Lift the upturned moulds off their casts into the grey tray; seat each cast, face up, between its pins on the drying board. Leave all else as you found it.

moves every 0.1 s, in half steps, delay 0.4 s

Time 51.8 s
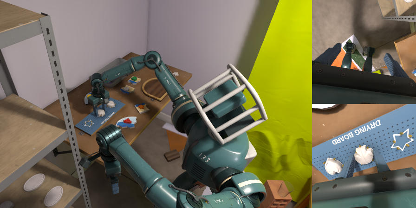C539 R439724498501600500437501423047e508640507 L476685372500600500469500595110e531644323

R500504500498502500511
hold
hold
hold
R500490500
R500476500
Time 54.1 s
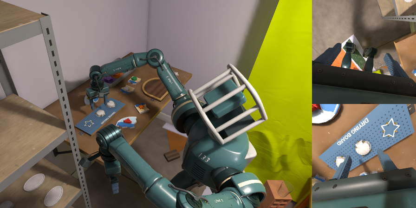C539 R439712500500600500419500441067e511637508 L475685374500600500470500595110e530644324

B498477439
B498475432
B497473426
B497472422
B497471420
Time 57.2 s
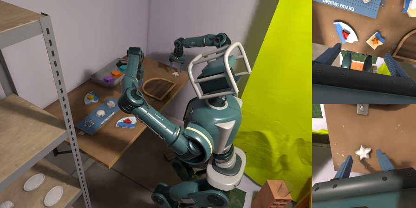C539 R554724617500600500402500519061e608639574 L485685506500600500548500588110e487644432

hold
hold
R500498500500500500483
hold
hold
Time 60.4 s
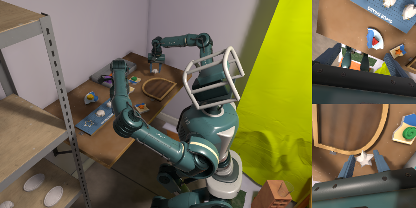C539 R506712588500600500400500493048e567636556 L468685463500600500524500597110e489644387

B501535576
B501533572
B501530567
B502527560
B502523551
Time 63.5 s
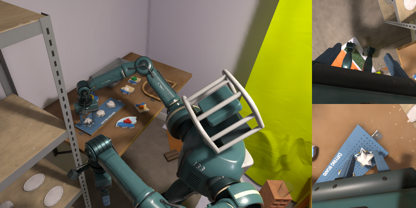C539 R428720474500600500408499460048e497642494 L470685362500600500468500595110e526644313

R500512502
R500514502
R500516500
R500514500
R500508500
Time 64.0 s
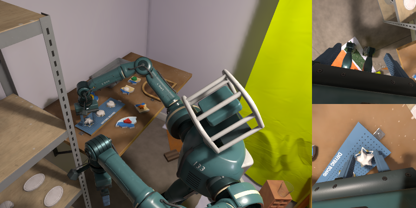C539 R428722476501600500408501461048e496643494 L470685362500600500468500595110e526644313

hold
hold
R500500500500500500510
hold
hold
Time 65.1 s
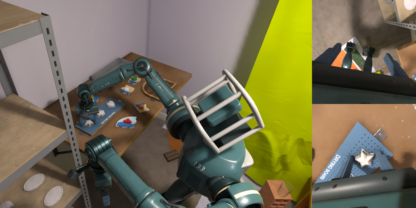C539 R428725476501600500408501461058e495644494 L470685362500600500468500595110e526644313

R530424495500500500540
R551428491500500500540
R573444487500500502539e565470531
R585466484e570478538
R583482485e563486533
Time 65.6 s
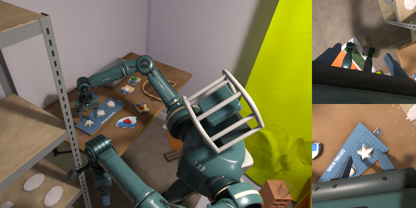C539 R431711475501600500408501461071e501638495 L470685362500600500468500595110e526644313

R571494487
R553500490
R536500495
R518500497
R506502499
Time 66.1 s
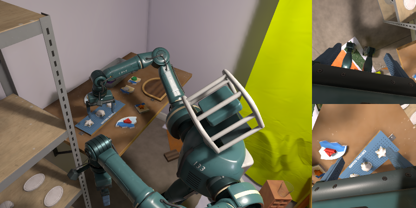C539 R450702471499600500408499461110e517633503 L470685362500600500468500595110e526644313

hold
hold
hold
hold
hold
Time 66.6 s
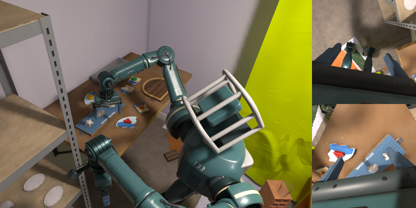C539 R455702471500600500408500461110e521632505 L470685362500600500468500595110e526644313

hold
hold
hold
hold
hold
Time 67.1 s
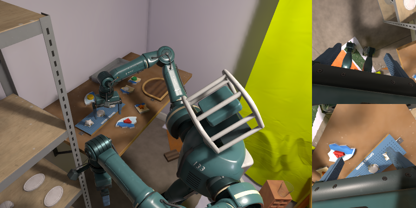C539 R455702471500600500408500461110e521632505 L470685362500600500468500595110e526644313

hold
hold
hold
hold
hold
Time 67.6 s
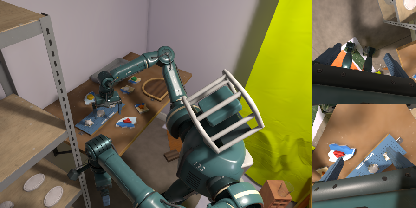C539 R455702471500600500408500461110e521632505 L470685362500600500468500595110e526644313

done
